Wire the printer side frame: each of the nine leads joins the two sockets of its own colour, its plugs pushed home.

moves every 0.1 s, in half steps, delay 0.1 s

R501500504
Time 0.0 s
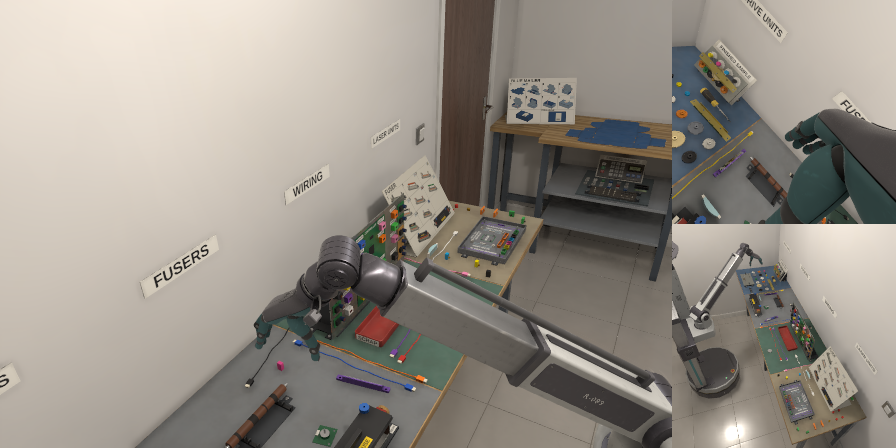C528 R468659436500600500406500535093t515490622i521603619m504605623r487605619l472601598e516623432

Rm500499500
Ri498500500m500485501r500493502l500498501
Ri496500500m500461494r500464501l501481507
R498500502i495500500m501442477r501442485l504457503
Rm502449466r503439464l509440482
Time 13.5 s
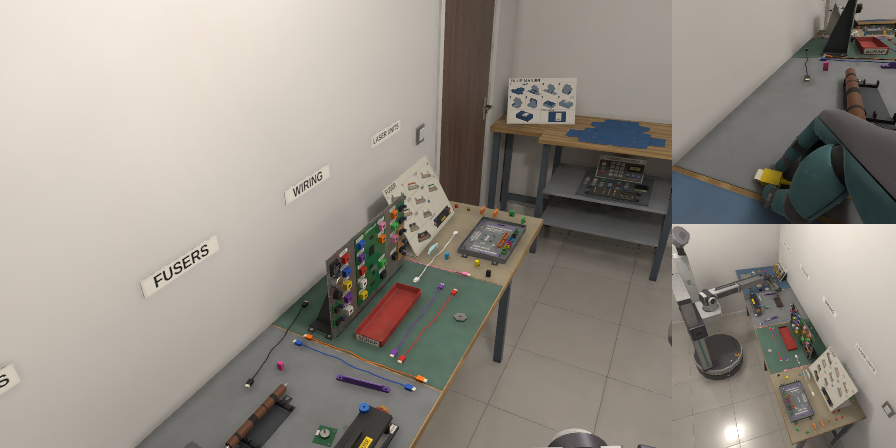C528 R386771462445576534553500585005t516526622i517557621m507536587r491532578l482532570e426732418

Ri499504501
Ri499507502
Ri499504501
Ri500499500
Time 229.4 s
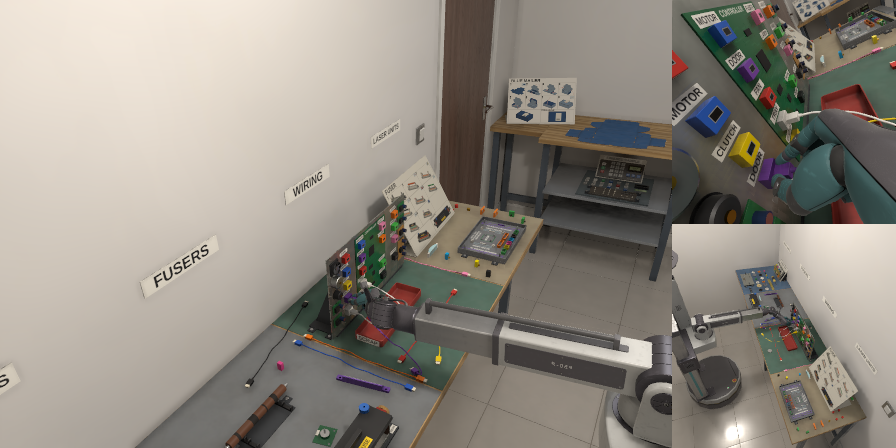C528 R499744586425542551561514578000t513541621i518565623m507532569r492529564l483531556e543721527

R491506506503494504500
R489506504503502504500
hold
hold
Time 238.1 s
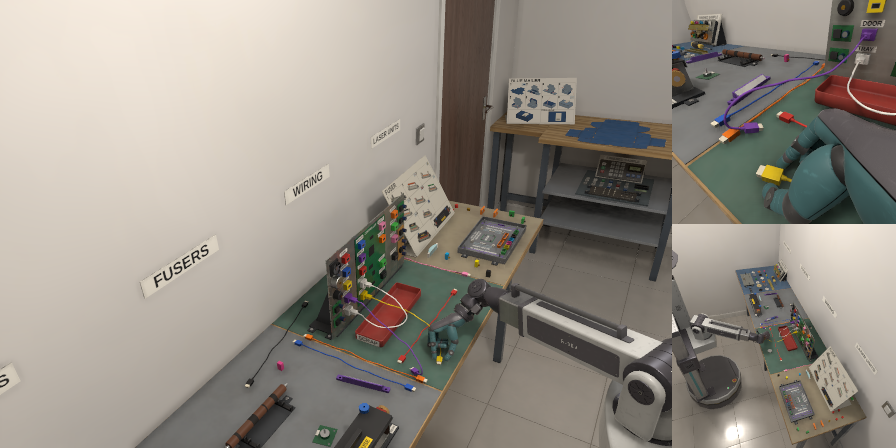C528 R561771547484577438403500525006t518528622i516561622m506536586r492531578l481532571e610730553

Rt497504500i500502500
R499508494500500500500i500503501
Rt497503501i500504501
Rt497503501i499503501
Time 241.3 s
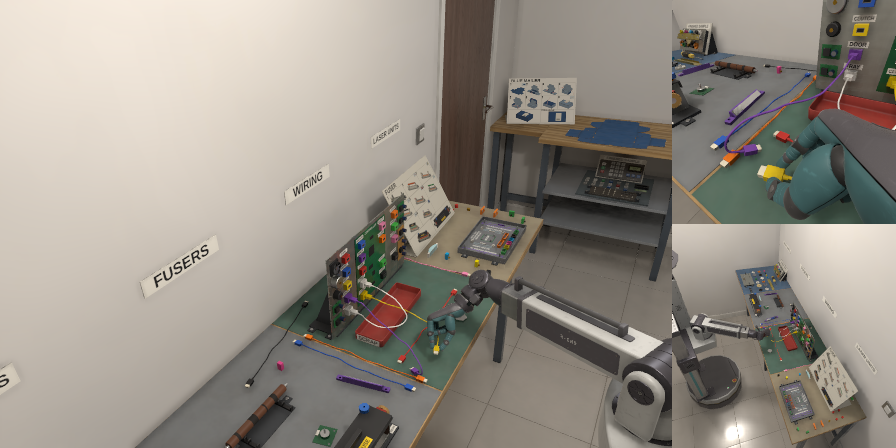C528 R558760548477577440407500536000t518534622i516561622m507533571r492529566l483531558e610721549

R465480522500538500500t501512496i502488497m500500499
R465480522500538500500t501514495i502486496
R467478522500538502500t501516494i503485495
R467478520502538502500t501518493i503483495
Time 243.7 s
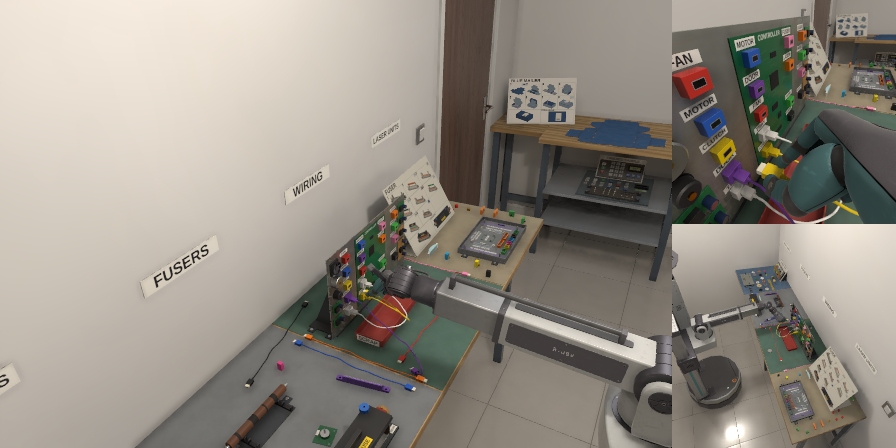C528 R511731579444577531548500588000t521535622i516560622m507533570r492529564l483531557e549698527

R462500525500510500500i501491498
R475502517
R487502508
hold
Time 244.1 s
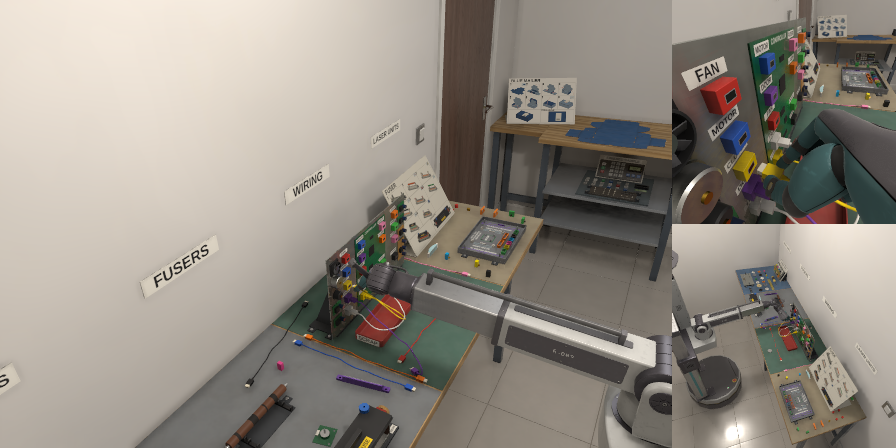C528 R504731584446577534554500584000t520534622i516560622m507533570r492529564l483531556e541698530

hold
hold
hold
R499502504504494497500
R499502506508488497500t498510497
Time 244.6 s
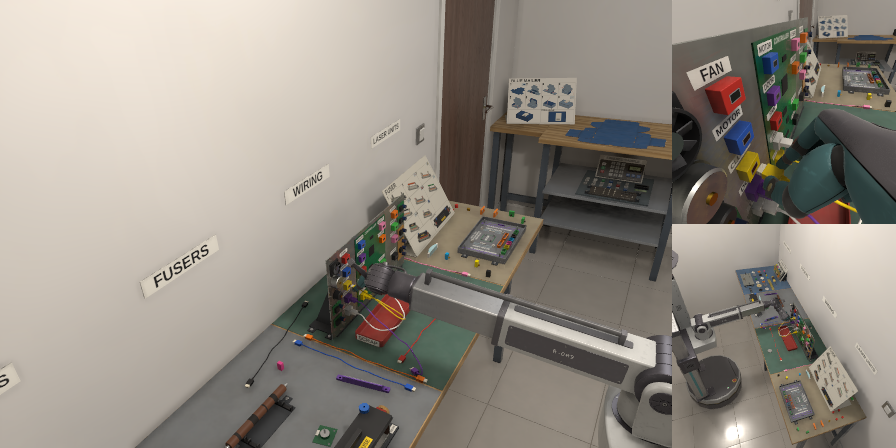C528 R504731584446577534553500585000t520534622i516560622m507533570r492529564l483531556e541698530

R497500507509484496500
R497500507509484494500
R497500505508490497500
R497500505
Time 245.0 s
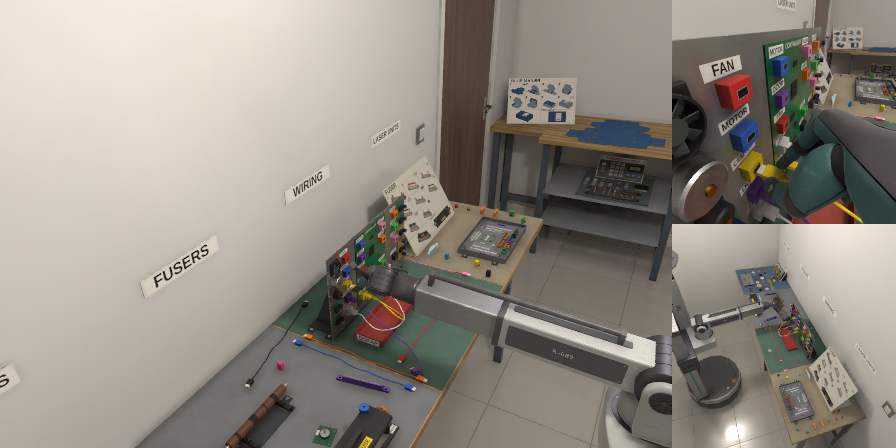C528 R504731585445577533544493589000t519534622i516560622m507533570r492529564l483531556e543700531

R495500505
hold
R496500501499500496500
R496498501501498494500
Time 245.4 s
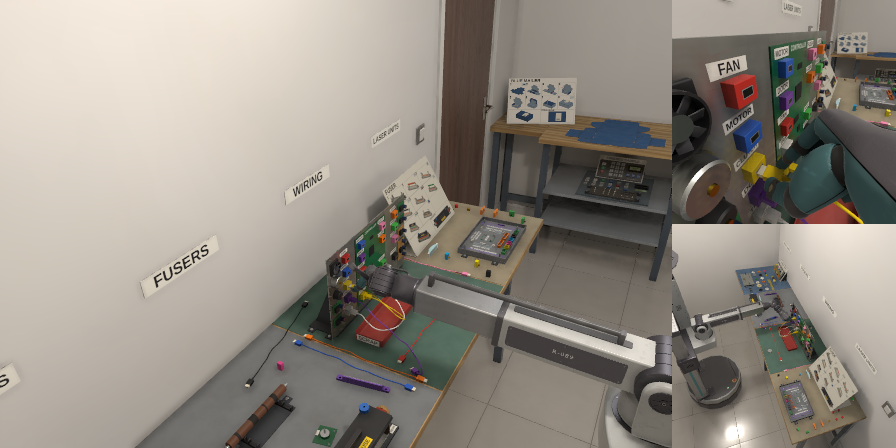C528 R503731586445576534543491590000t518534622i516560622m507533570r492529564l483531556e543700531

R497500505500494498500
R499502506497492507500
R500504502497498515500
R500504498497508517500t502511496i501492498
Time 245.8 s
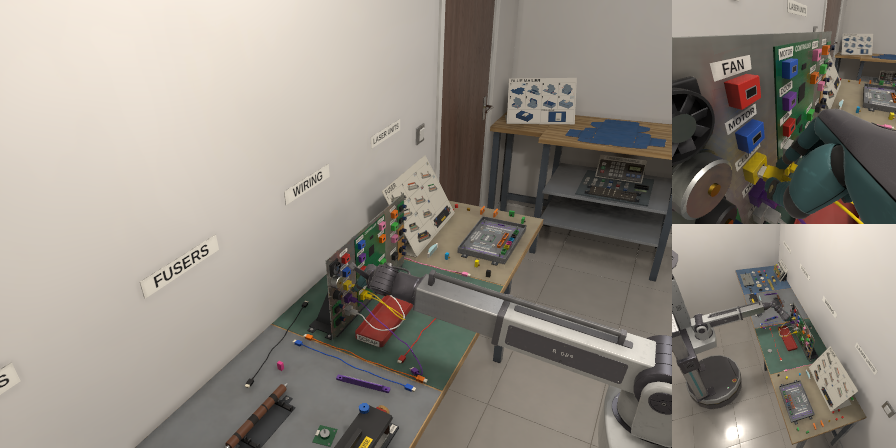C528 R503731586444577531540492591000t517534622i516560622m507533570r492529564l483531556e544700532

R498502498499512508500
R496500499500510498500
R494498501502502489500t502513495i501490497
R496498503503494485500t503515495i502488497
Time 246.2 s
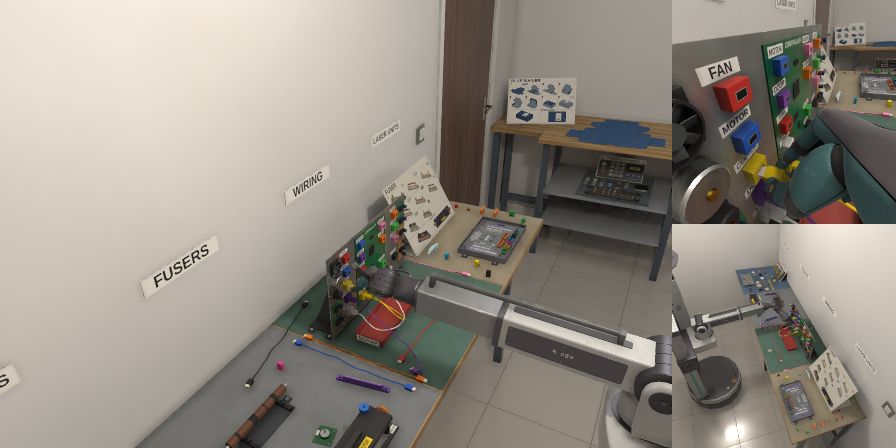C528 R502732586442574535546495589000t518534622i516560622m507533570r492529564l483531556e543701531

R496500503503494493500t503516494i503484495
R498502502501498504500t503517493i503482494
Rt502514495i502483495
Rt502516493i502482494
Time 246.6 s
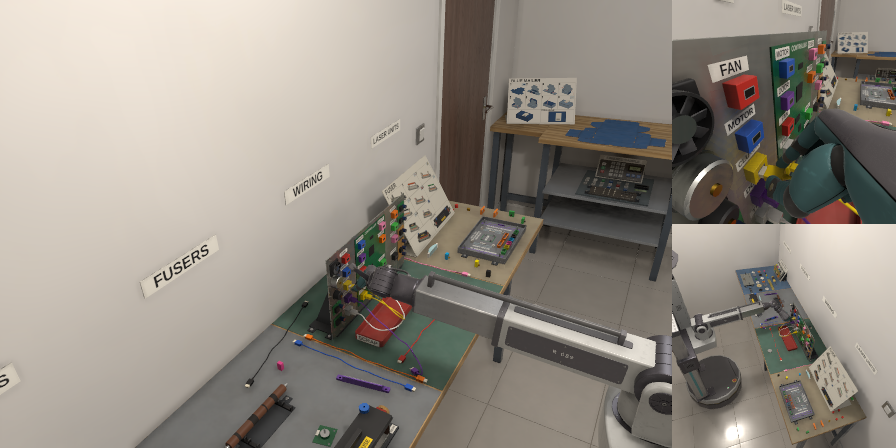C528 R502731586443575534543492590000t518535622i516561622m507533570r492529564l483531556e543701531

Rt502518492i503480493
Rt503519492i504479493
hold
R498500502498508502500
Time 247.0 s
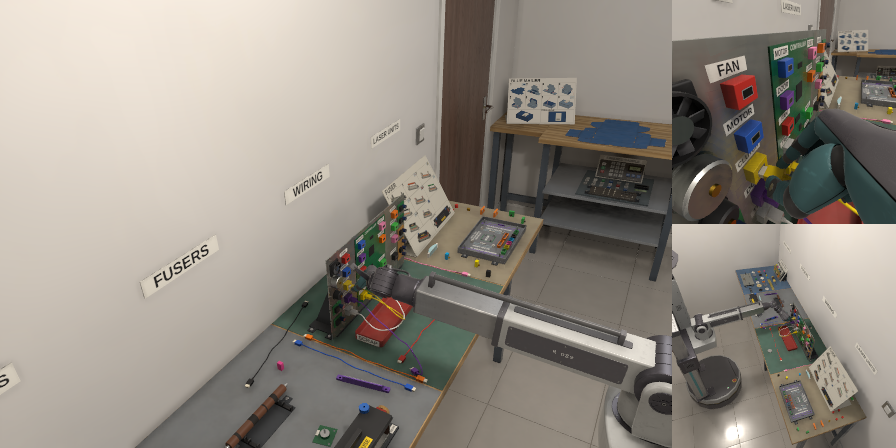C528 R502732586443575534543492590000t518535621i516560622m507533570r492529564l483531556e544701531

R496500501496516503500
R496500499496520503500
R496500499496520503500i500478492
R494502499503518506500
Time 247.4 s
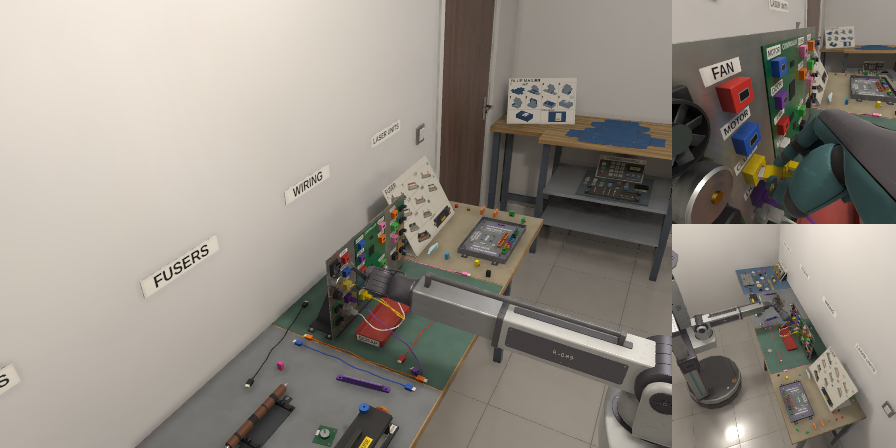C528 R503731586445574538552495585000t518536621i520561622m507533570r492529564l483531556e540700530

R496504499509512506500
R498504502505498505500t505519492i502479493
R499502508494488503500
R497498509487494498500
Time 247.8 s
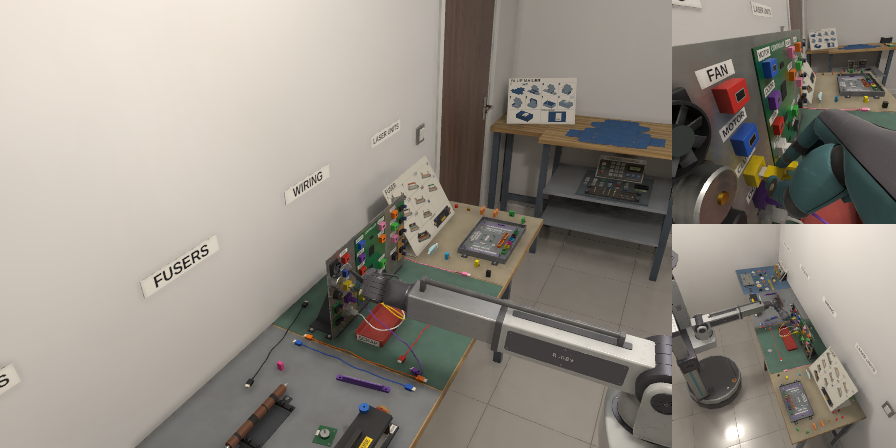C528 R502732585444571543557495582000t519535622i516560622m507533570r492529564l483531556e540701529

R495496505484504493500
R492500501495508493500
R492504501507508495500
R494504501508502501500
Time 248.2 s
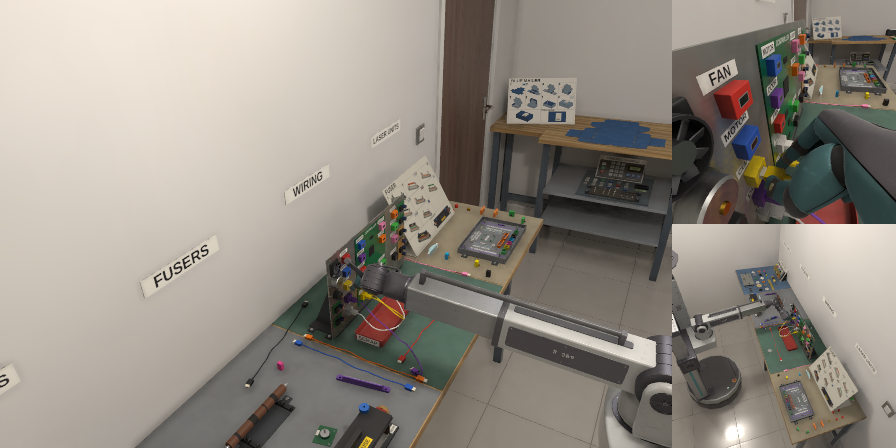C528 R502731585448575540558498581000t519535622i516560622m507533570r492529564l483531556e536699530

R497504505503496506500
hold
R497502505500498502500
hold
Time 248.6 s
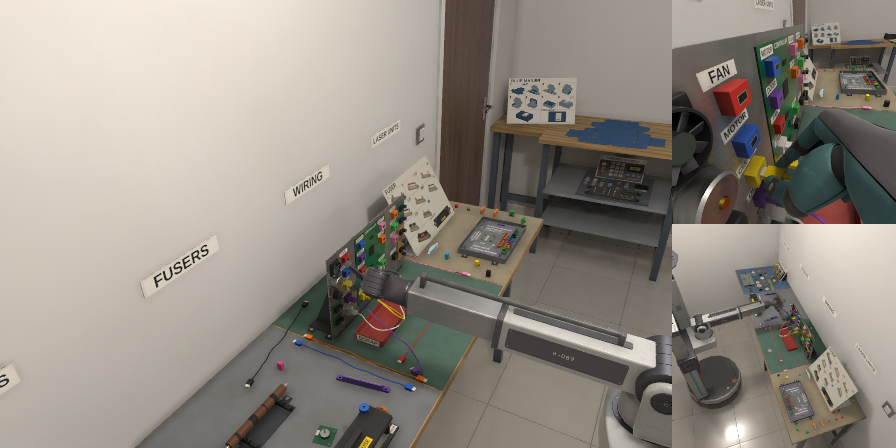C528 R502731585446573541557497582000t519535622i516560622m507533570r492529564l483531556e538700530

hold
R496504503512498500500
R496506503523496504500
R498506500524496510500
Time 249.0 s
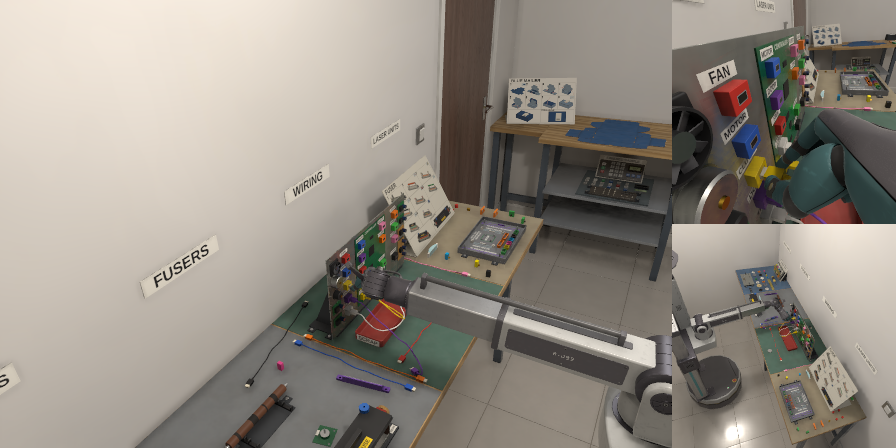C528 R502731586445572543557494582000t519535622i516560622m507533570r492529564l483531556e538702529

R498506502521498516500
R498506502520500521500
R498508502518500523500
R496508503516500521500
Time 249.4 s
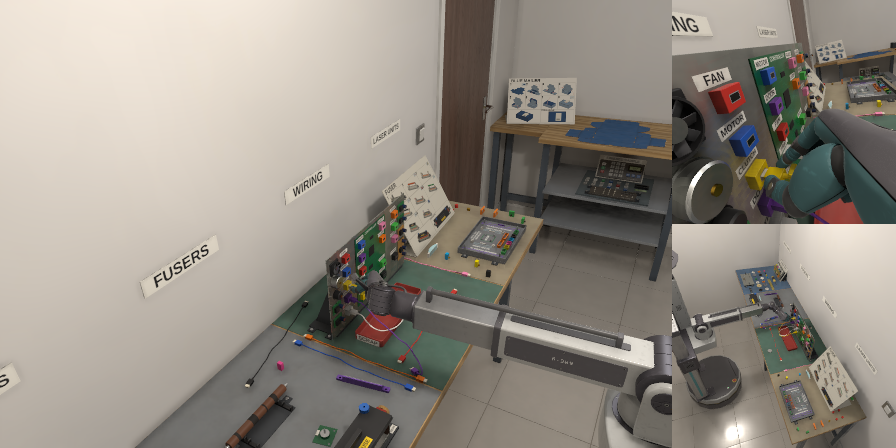C528 R502732585436555554557486581000t520535622i516560622m507533570r492529564l483531556e543712524

R496508503516502520500t497521492i503479493
R496506501515506516500
R494506501514508510500
R494504503505498503500
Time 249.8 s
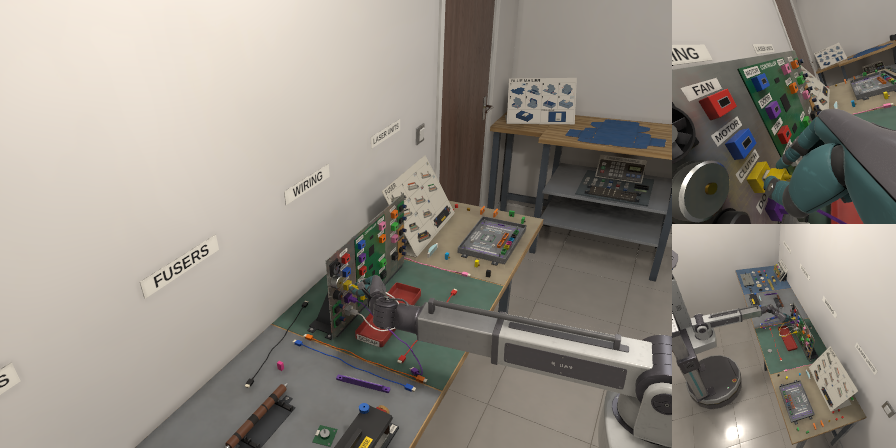C528 R502732586432541560560485579000t519534622i516559622m507533570r492529564l483531556e543718523

R497502507496490501500t499523491i504479493
R495500507487500498500
R491498504483512497500
R491498504487506496500
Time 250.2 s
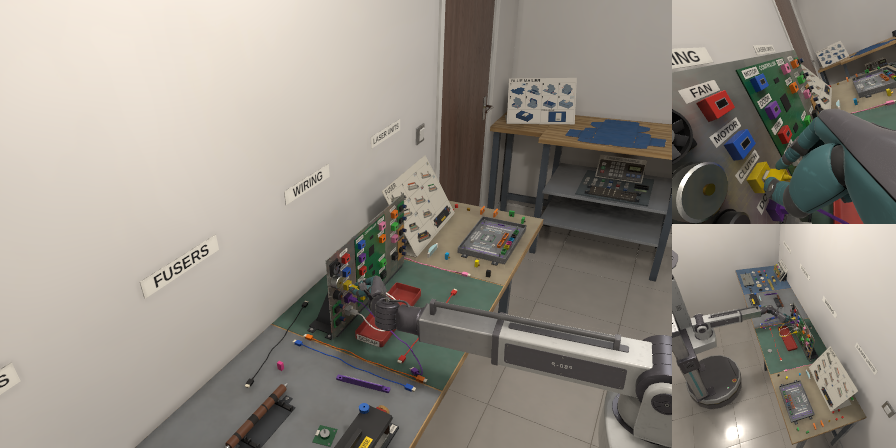C528 R502732586430541559559487579000t518534623i516558622m507533570r492529564l483531556e544717523

R495502507498492498500
R496506509511486502500
R495508507517488505500
R492508503505502505500
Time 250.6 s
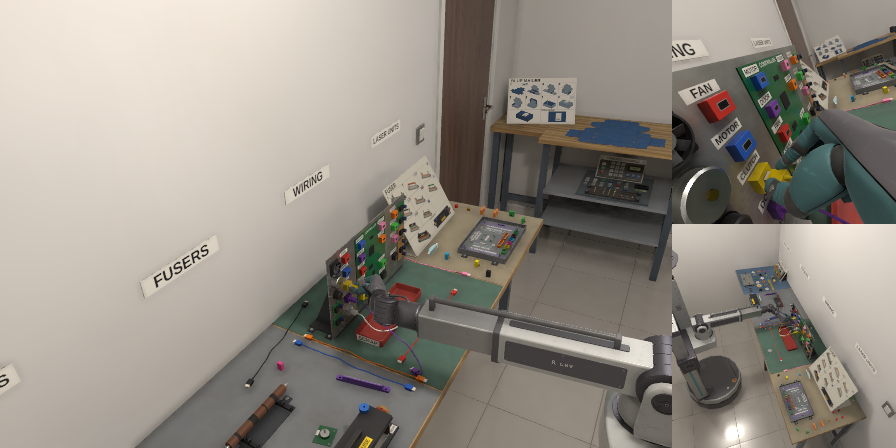C528 R502732586429541557557488581000t518533623i516558621m507533570r492529564l483531556e546718524

R490504502492516501500
R491502504493510497500
R493502505499496496500
R493502505501492496500
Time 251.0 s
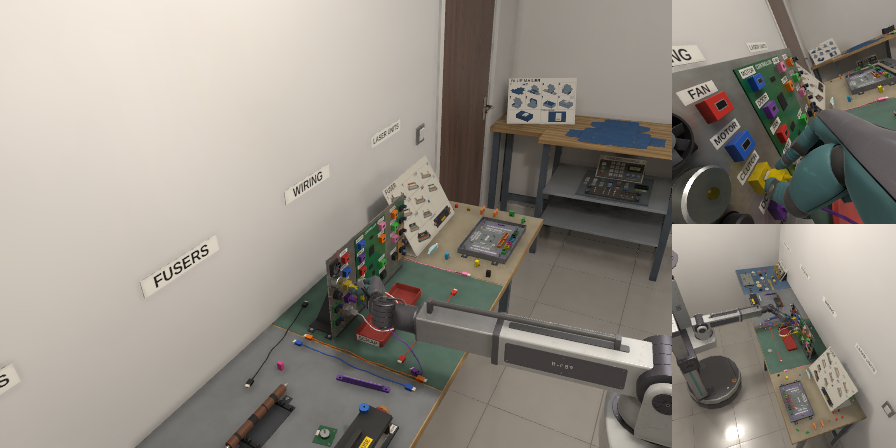C528 R501732586431542559561489578000t518534623i516558622m507533570r492529564l483531556e543717523

R493504505
R493504505
R493504505500500500500
R493504505500498502500
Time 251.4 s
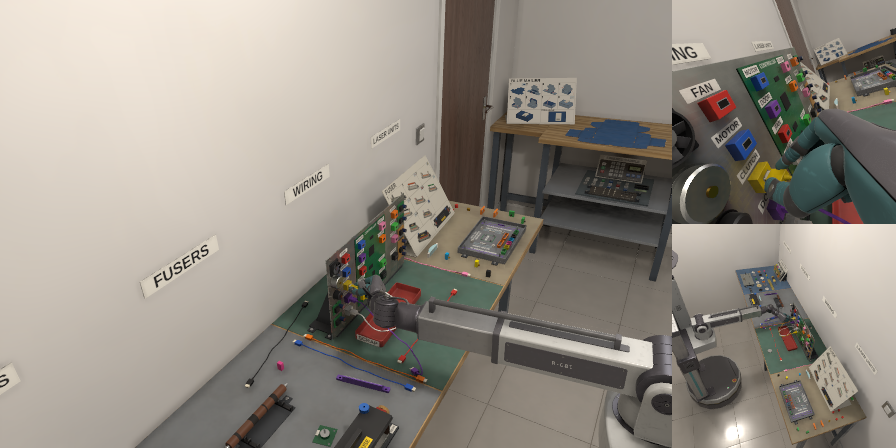C528 R502732586430542558559488580000t518534623i516558622m507533570r492529564l483531556e544717524

R493504507499490508500
R496506509500482512500
R496506511497480509500
R494504511492482501500
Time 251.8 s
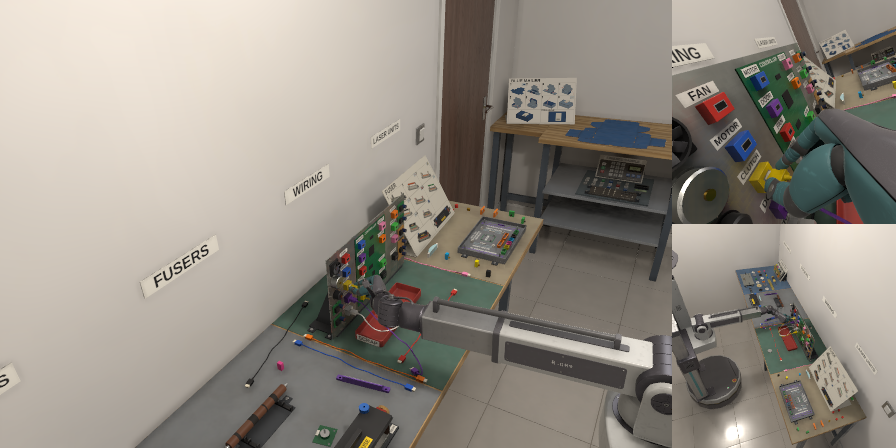C528 R502732586423538552553492585000t518533623i516558621m507533570r492529564l483531556e550718526

R491500508487498498500
R489498504485512497500
R489500504489506496500
R491504508498492498500
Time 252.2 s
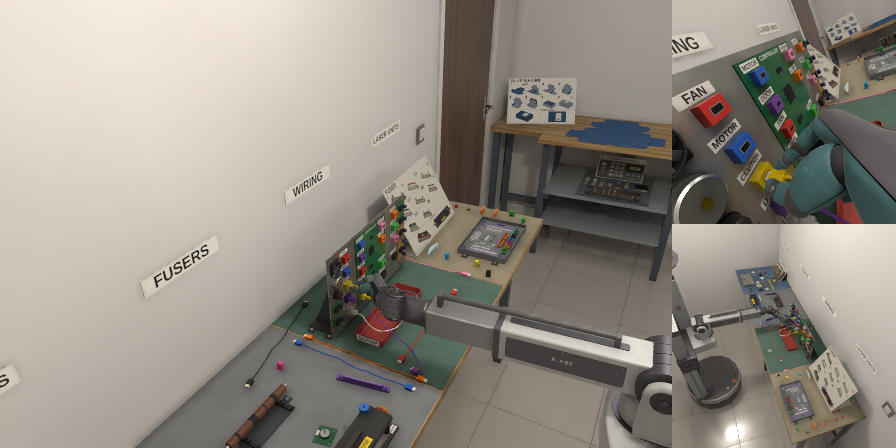C528 R501732586424543548553499585000t517533623i516558621m507533570r492529564l483531556e548713527

R494506509509486503500
R493508507515488505500
R491506504505502505500
R488504502492514501500
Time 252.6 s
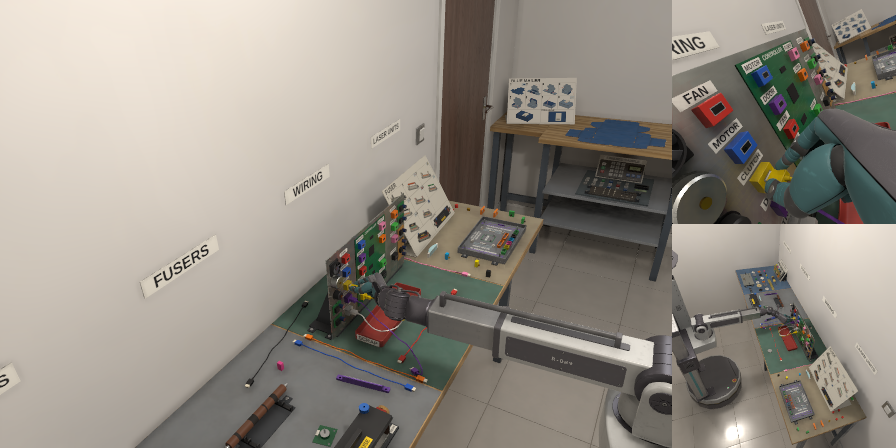C528 R502732587420539545547495588000t517533623i516558621m507533570r492529564l483531556e551717527

R488502502493508497500
R491502506499496496500
R491504506502494498500
R491504506
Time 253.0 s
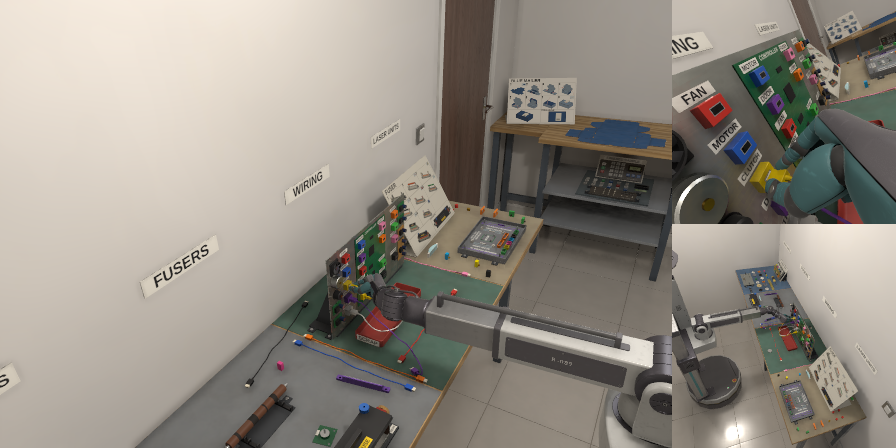C528 R501732587421541546550498587000t516533623i516558621m507533570r492529564l483531556e550715527

hold
hold
R491506504501502506500
R489506504502502512500
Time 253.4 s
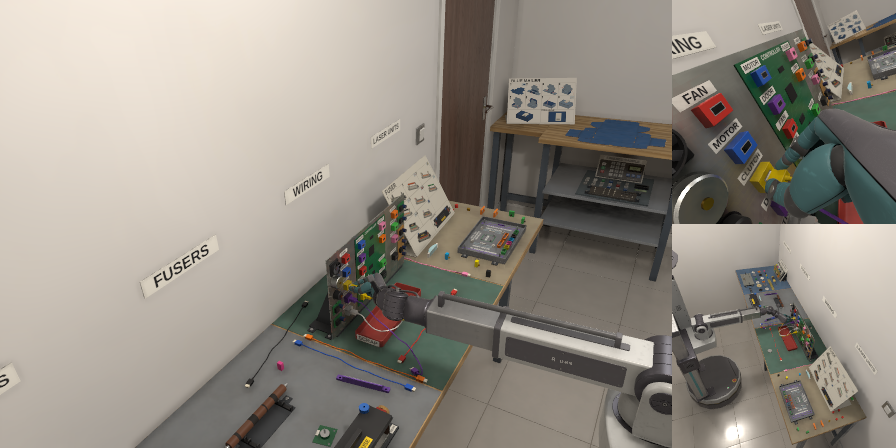C528 R501732587421540546550497587000t516533623i516558621m507533570r492529564l483531556e550716527

R489506506499494508500
R490504510494488501500
R489502508487500498500
R487500504485512495500
